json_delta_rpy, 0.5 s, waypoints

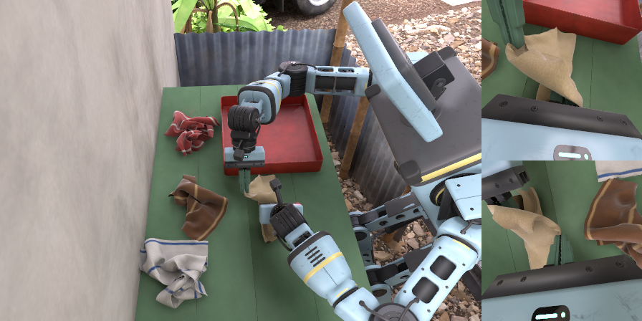R 586 15 77, 1 45 -89, 100 0 1, 2. L 502 61 44, 3 -73 -68, -100 0 -5, 2. Base. Camera 642 735 974, -4 -68 -73, -100 6 0

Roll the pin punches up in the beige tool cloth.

{"right": {"position": {"x": 3.0, "y": 0.0, "z": -20.1}, "rotation": {"roll": 0.0, "pitch": -0.1, "yaw": 0.0}, "grip": 0.00}, "left": {"position": {"x": -0.2, "y": 0.0, "z": -0.2}, "rotation": {"roll": -1.1, "pitch": 2.5, "yaw": -0.4}}, "base": {"forward": 0.1, "left": 0.0, "turn_left": 0.0}}
